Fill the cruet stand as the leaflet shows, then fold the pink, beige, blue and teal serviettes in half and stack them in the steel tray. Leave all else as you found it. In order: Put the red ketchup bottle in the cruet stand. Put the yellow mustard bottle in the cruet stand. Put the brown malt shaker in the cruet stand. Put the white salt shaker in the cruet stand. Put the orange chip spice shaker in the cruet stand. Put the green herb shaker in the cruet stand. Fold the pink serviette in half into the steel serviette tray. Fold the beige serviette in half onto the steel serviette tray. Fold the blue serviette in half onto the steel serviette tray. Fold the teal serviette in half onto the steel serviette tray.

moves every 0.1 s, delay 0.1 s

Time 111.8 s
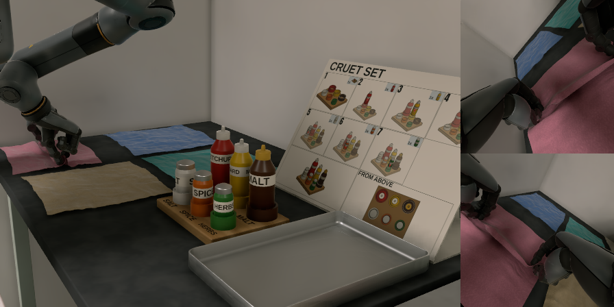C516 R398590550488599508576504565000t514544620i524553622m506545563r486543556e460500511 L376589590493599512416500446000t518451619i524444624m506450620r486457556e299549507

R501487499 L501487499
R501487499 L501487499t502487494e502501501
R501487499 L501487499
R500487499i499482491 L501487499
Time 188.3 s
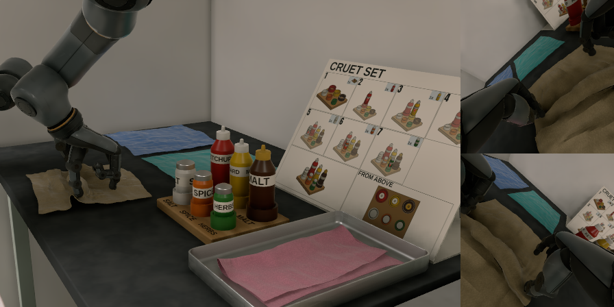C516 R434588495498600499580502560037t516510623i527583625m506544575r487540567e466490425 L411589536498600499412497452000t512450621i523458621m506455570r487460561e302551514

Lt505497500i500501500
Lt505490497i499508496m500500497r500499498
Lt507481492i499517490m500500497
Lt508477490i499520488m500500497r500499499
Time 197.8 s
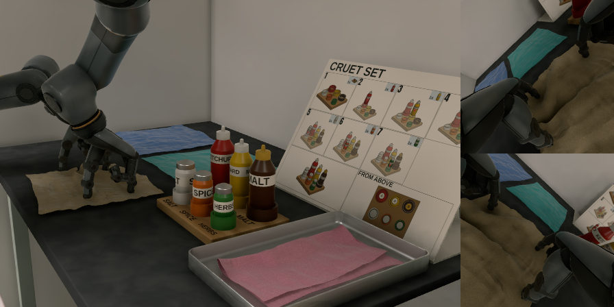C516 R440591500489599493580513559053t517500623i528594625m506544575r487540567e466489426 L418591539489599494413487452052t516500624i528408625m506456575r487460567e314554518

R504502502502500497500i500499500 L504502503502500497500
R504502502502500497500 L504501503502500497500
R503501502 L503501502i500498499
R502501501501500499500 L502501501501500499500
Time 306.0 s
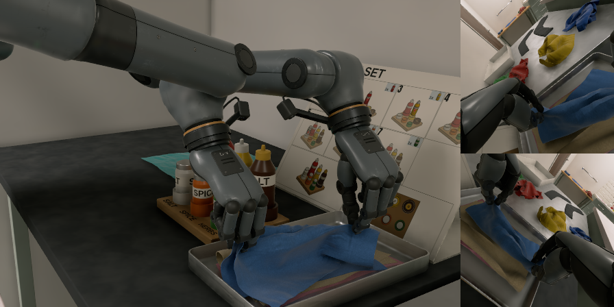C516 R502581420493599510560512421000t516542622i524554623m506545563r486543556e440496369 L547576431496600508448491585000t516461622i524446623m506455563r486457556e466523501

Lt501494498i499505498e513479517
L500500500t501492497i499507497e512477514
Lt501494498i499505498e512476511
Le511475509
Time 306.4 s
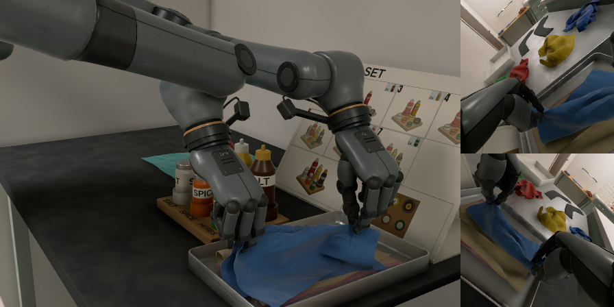C516 R502581420493599510560512421000t516542622i524554623m506545563r486543556e440496369 L547576431496600507448491585000t516461622i524446623m506455563r486457556e472513507

Lt502493498i500506498e511474505
Lt502494498i500505498e510474502
Le509473500
L499499499500501500500e508473498
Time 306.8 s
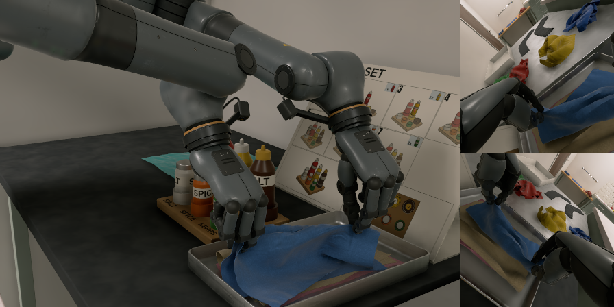C516 R502581420493599510560512421000t516542622i524554623m506545563r486543556e440496369 L547576431495600507447491585000t516461622i524446623m506455563r486457556e476502508

Le507474495
Le506474492
Le505475490
Le503476489
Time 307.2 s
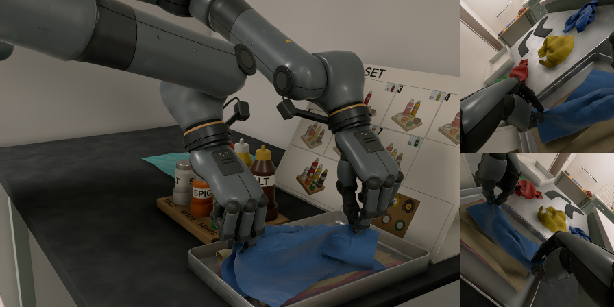C516 R502581420493599510560512421000t516542622i524554623m506545563r486543556e440496369 L547576431496600508448491585000t516461622i524446623m506455563r486457556e479491505

Le503477485
Le502480484
L501499501500499500500e500484489
R500500501 L500499501500497500500
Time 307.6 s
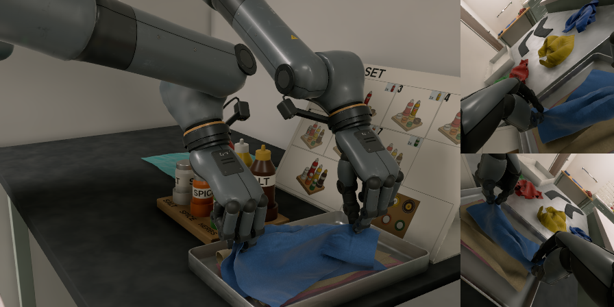C516 R502581420493599510560512421000t516542622i524554623m506545563r486543556e440496369 L547576431496600507447491585000t516461622i524446623m506455563r486457556e480482499

R501500502 L501499502500493500500
R502499502 L501499502500491499500
R503499502 L501499501499489499500
R503500502 L501499501499488499500
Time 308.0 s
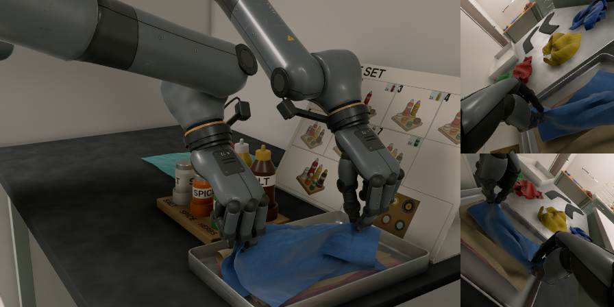C516 R503581421493599510560512421000t516542622i524554623m506545563r486543556e440496370 L548576432496600507438492578000t516461622i524446623m506455563r486457556e480477497

R503500502 L502499502500488499500e496481483
R502500503 L503499503500487499500e496484483
R502500503 L502499503500487499500e497489489
R502500503 L500500503499488499500
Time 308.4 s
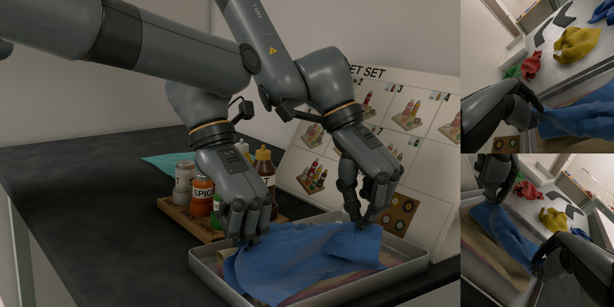C516 R504581422493599510560512421000t516542622i524554623m506545563r486543556e441497372 L550575433497600506423494563000t516461622i524446623m506455563r486457556e478470490

R502500502 L501500502499490499500t502492498i500507498
R502500502 L502499502499492499500t502490497i499509497
L501499501499495500500t502494498i500505498e502506510
R501499500 L501499501500497500500t502493498i500506498
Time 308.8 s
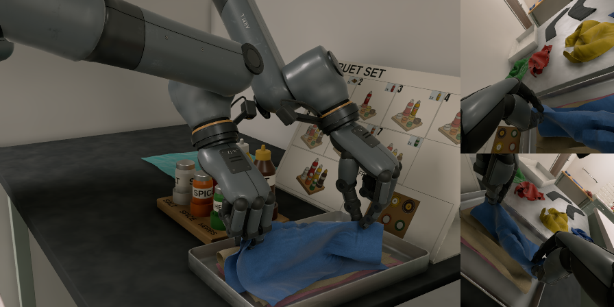C516 R505581423493599510560512421000t516542622i524554623m506545563r486543556e441497373 L550575434497600505416495554000t516461623i524447624m506455563r486457556e479472495

L501500500500498500500
hold
hold
R501501498499500499500 L500501502e501504505
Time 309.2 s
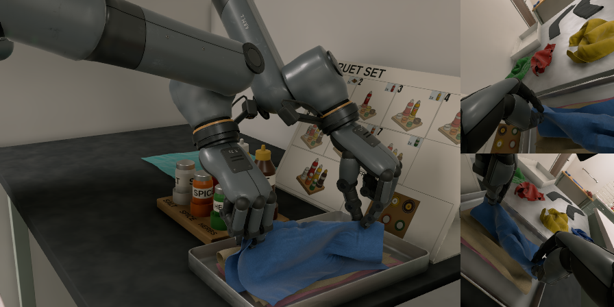C516 R505581423493599510560512421000t516542622i524554623m506545563r486543556e441497373 L550575434497600504415495552000t516461623i524447624m506455563r486457556e479473495

R503503496498500498500 L499504504501500500500e501506507
R505504495497500498500 L499506505e501507506
R506505494496500498500 L500508506e501508505
R506505494496500498500 L500508506501501501500e501510506
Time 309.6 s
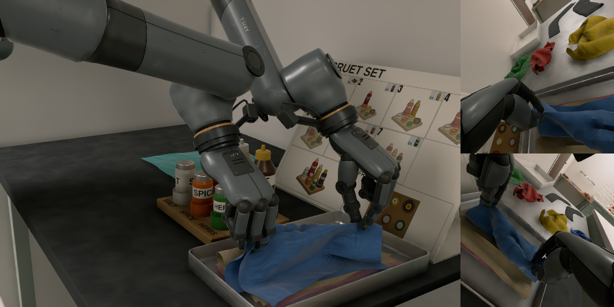C516 R507582421496600507561508421000t516542622i524554623m506545563r486543556e441497374 L550577436497600505415495552000t516461623i524447624m506455563r486457556e480475498

R505504494497500498500 L499509506
R505504494497500497500 L499508506501501500500
R505504494497500498500 L499508506501502500500e501506504
R503503496498500499500 L500505504e501507504
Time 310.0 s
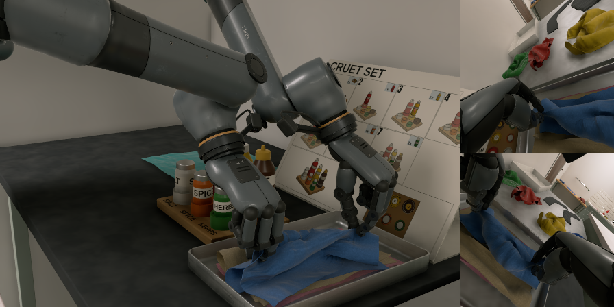C516 R509584418499600502561502421000t516541622i524554623m506545563r486543556e442498376 L550581438496600507416493553000t516461623i524447624m506455563r486457556e480479500

R502502498499500499500 L500503502500501501500e500505503
R501501499499500499500 L500502501e500503501
Le500502501
hold
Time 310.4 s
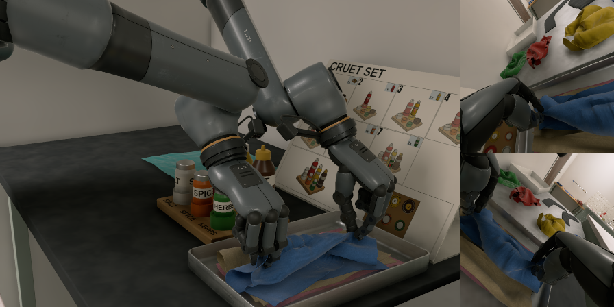C516 R510585417500600500561500421000t516541622i524554623m506545563r486543556e442498376 L550583439495600507417492555000t516461623i524447624m506455563r486457556e480481501

hold
R500498500501499499500 L499497500500502499500
R500496499 L500493499501504498500
R500494498501499498500 L500488497501506497500
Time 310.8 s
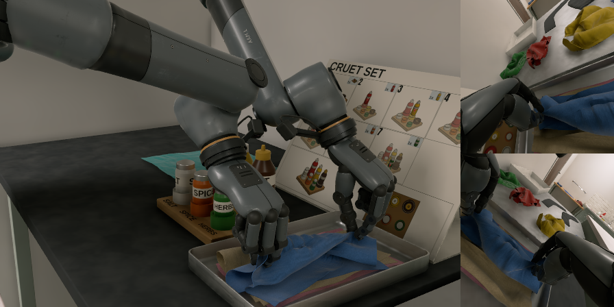C516 R511584417501600501562500421000t516541622i524554623m506545563r486543556e442498375 L550581439497600508418493557000t516461623i524447624m506455563r486457556e480480502

R500492497502498496500 L500485496501508496500
R501490495503498495500 L500483496501510496500e500494509
R501488495503498495500 L501480496501512495500
R502488495503498495500 L501479496501512495500t501492498
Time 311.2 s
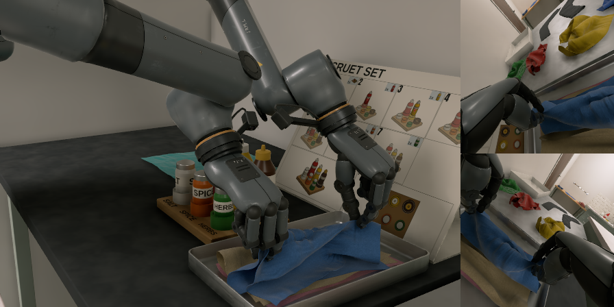C516 R511580415507600504563499423000t516541622i524554623m506545563r486543556e440494370 L550575437503600509425496567000t516461623i524447624m506455563r486457556e480476505

R502488494502499495500 L501480494501511495500
R504487493502500495500 L502479493501508495500
R504487492501501495500 L502479493501507495500i500507497
R504487492501502495500 L503478492501507494500t502492497
